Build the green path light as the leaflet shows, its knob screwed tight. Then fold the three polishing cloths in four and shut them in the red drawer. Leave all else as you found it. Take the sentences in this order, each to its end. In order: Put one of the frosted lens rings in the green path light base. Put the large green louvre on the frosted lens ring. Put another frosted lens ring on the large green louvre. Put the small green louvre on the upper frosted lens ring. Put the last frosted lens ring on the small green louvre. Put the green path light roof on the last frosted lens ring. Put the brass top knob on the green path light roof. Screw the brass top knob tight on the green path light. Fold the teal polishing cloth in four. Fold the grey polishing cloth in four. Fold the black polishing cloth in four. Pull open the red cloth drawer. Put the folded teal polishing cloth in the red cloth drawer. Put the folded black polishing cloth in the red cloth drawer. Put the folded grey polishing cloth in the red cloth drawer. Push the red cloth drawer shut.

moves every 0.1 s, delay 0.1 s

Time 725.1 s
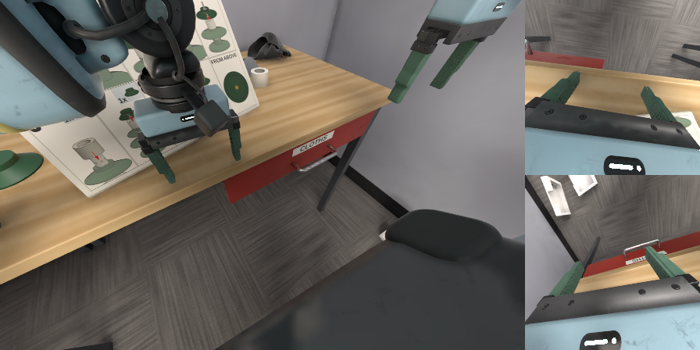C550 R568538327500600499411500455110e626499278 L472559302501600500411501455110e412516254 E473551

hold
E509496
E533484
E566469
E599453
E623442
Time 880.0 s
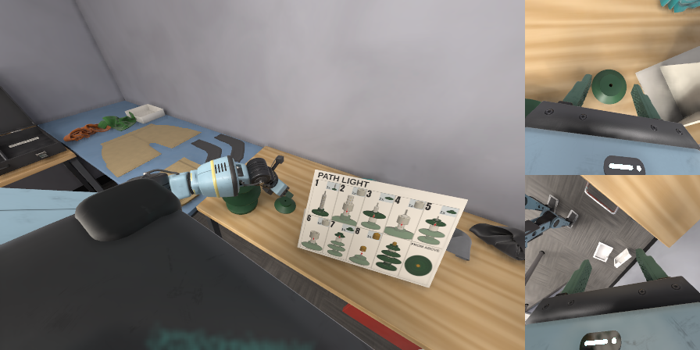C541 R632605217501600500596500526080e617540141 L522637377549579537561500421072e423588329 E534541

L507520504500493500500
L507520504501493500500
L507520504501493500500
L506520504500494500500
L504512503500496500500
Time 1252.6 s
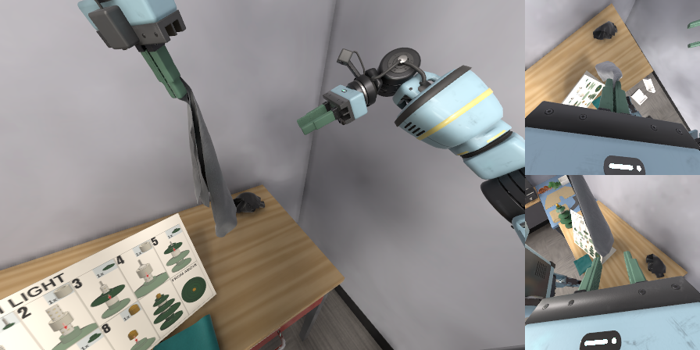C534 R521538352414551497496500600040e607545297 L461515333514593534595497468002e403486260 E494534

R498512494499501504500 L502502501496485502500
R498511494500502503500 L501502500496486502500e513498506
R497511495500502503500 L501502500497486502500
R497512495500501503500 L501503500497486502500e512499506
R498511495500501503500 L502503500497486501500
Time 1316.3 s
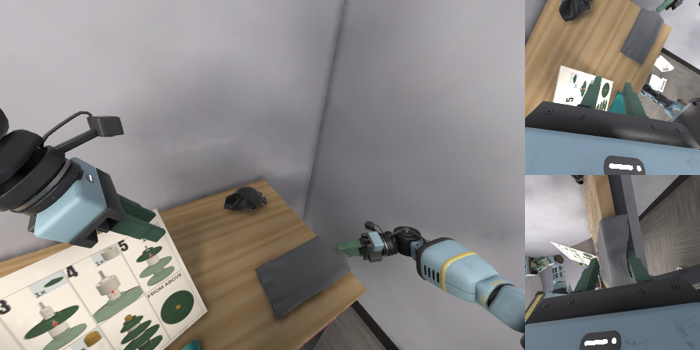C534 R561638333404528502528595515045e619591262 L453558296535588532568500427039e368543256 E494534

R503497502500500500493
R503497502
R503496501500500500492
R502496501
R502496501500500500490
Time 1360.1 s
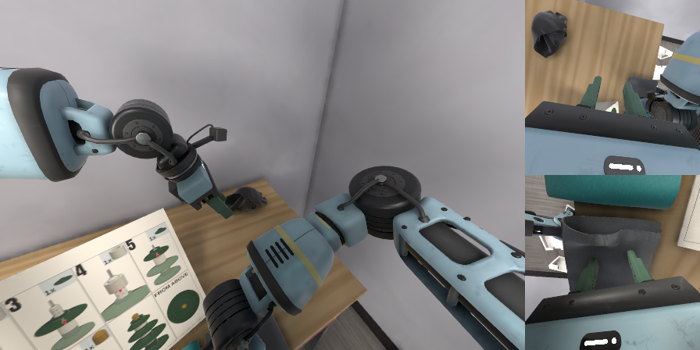C534 R485637272500600500426500568052e549551302 L478570319539590519543500410040e392509267 E494534

R496501495
R498501497
hold
hold
R500491500
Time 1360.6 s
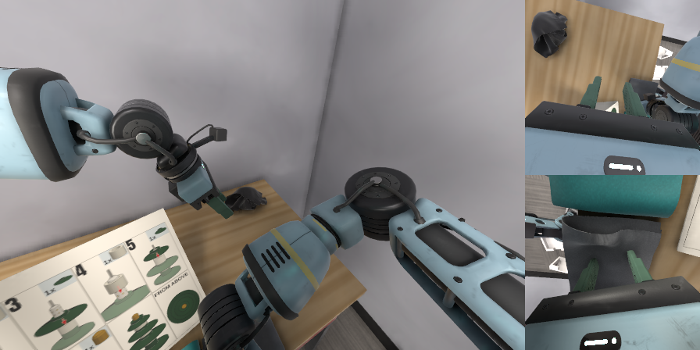C534 R484637270500600500426500568052e548552302 L478570319539590519543500410040e392509267 E494534

R500481499
R500477500
R500478502500501500504 L499499500
R502483516505504502500 L494495498502497498500
R505488531510507504507 L489490496503495495500
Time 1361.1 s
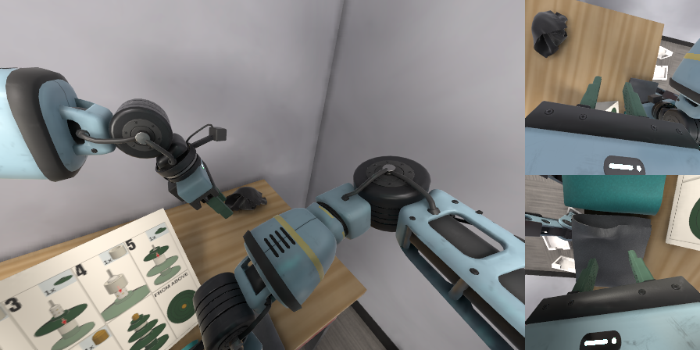C534 R484627273499600503428497570056e551545302 L477569318540589520545500411040e390509266 E494534

R507491537513508505500 L486487495504494494500
R507491537513508505504e515485500 L485487495504493495500
R507490537513508505500 L486487495503493495500
R507490538513509505505 L486487496503494494500e481506483
R507490538514509505500 L486488496504494495500e478513484
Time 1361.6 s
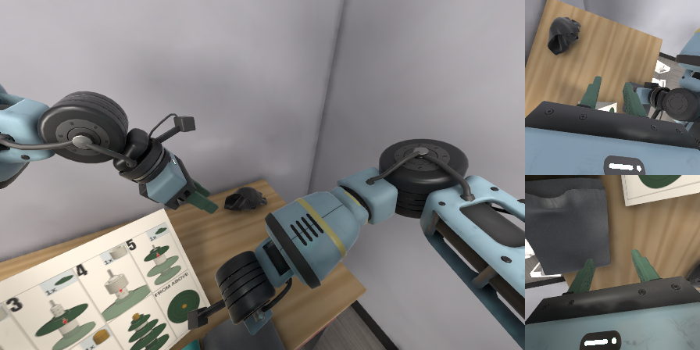C534 R488622294492596528441473576071e559538302 L469562316546583531555501417040e379510256 E494534

R507490537514508505504 L485487495504493495500e479514484
R508489537513508505500 L485487495504493495500e481510482
R508489537513509505505 L486487495504494495500e483511483
R508489537513509505500 L487487496504494494500e484512483
R507491537513508505504 L486488496503494494500e485513484
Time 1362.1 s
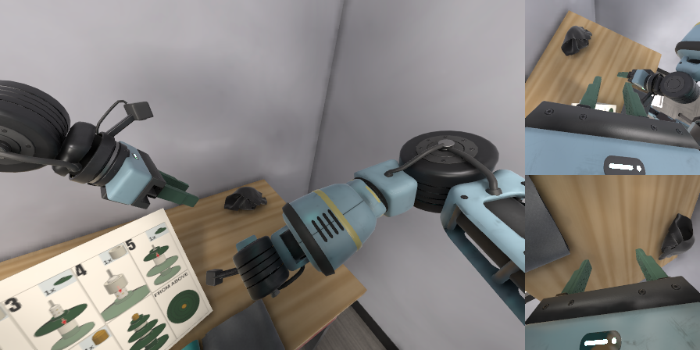C534 R492616314490585552458449575080e566536302 L461555313550575544566501425040e369516247 E494534

R504495536514508505500 L489488498504494496500e489510488
R501500534514508505503 L493490501504494497500e493506492
R499503532513508505500 L496491502504494496500e495503493
R499502533513509505503 L496491502504493496500e496502493
R498502533513509506500 L495491502504493497500e496503494
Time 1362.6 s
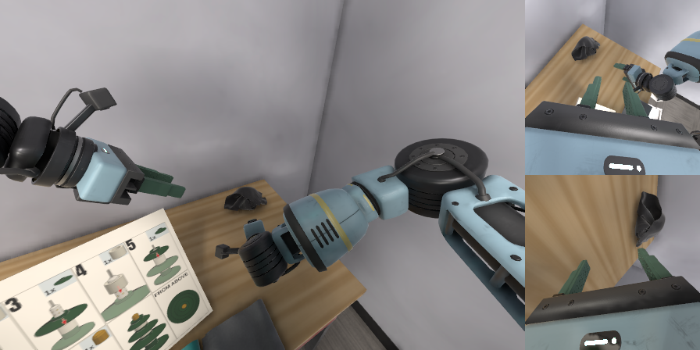C534 R493615333493568573475428564090e564541302 L457549313549568555574500433040e365519242 E494534

R499503532513508505503 L495491501504494497500e495506495
R499501532514508505500 L495490502505494497500e496504495
R499502532514508505504 L495491502505493497500e496505496
R499503532513508505500 L495491502504493496500e497504496
R499501532513508505503 L495491501504494496500
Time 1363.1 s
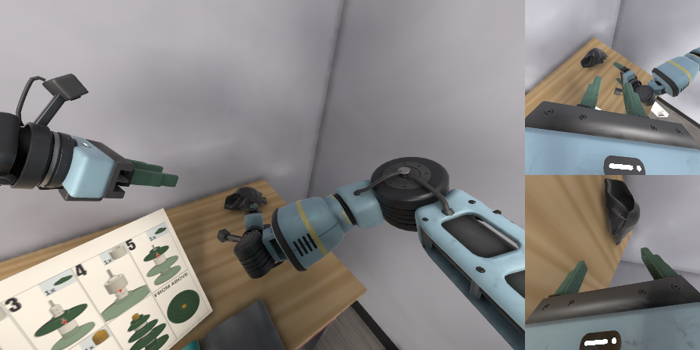C534 R492617351500547588492412547097e558549303 L454544314546560566582500443040e363522239 E494534

R500501531513508505500 L494490501504494497500
R500502528512508505500 L494491501504494497500
R500501517508505503500 L497495501503496498500
R500500506
hold
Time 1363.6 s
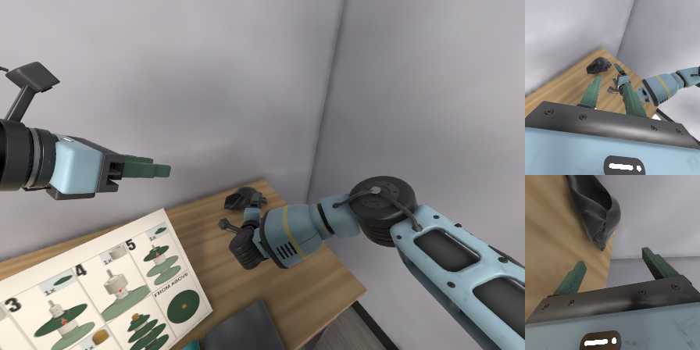C534 R492617363507531595502405531100e552557302 L452541315542554573587500450040e362522237 E494534

hold
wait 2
R500500501
R500501503500501500500
R500502505
R500502506500501501500
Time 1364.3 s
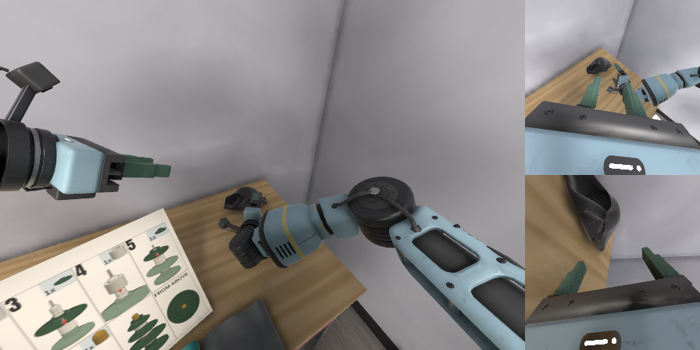C534 R492618364508531595502405531100e551557302 L452541315542554573586500450040e362522237 E494534

R500501506
R500501505500501500500
R500502505500502500500
R500502505
R500501505500501500500
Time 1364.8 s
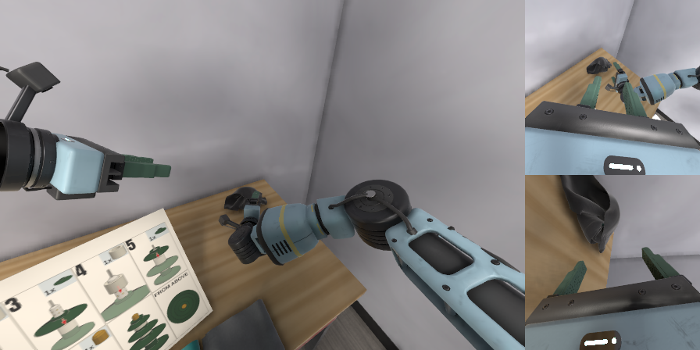C534 R492618367510532594504405531100e550559301 L452541315542554573586500450040e362522237 E494534

R500501505500501500500
R500502505500501500500
R500502506500501500500
R500501506500502500500
R500501505
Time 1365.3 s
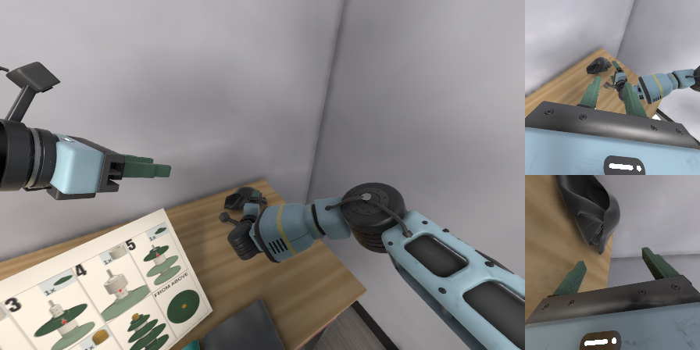C534 R492619370513532594504405531100e548560301 L452541315542554573586500450040e362522237 E494534

R500501505500501500500
R500502505500501500500
R500502505500501500500
R500502505500501500500
R500501506500501500500
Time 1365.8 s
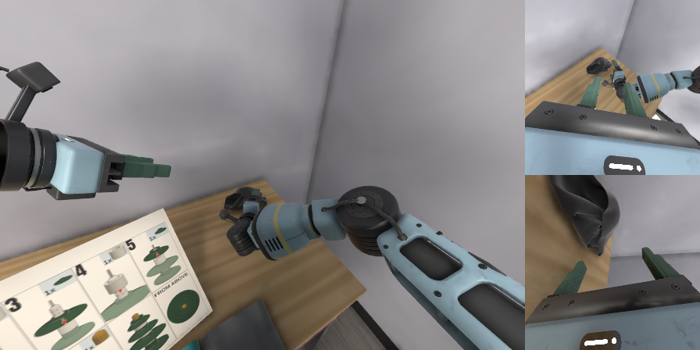C534 R492620373515531594505405531100e546561300 L452541315542554573586500450040e362522237 E494534

R500501506500502500500
R500501505
R500501505500501500500
R500501506500501500500
R500502505500501500500
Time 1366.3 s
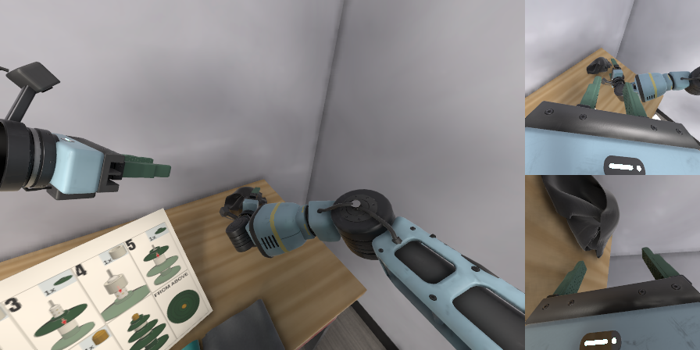C534 R492621376517531593506405531100e544563300 L452541315542554573586500450040e362522237 E494534

R500502505500501500500
R500501505500501500500
R500501506500501500500
R500502505500501500500
R501502505
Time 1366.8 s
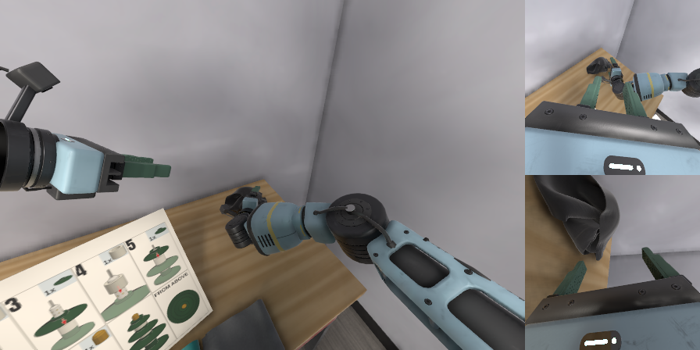C534 R492622379519532593506405531100e542565299 L452541315542554573586500450040e362522237 E494534

R501502505
R501502505
R501502505
R501502505
R501503505
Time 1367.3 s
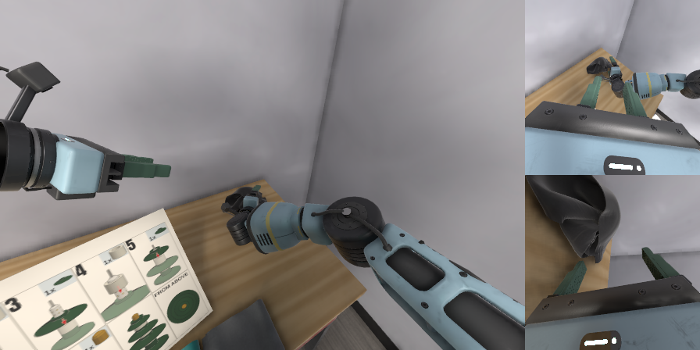C534 R493623382519532593507405531100e541566298 L452541315542554573586500450040e362522237 E494534

R501502505
R501501506
R501500506
R501500505
R501500505
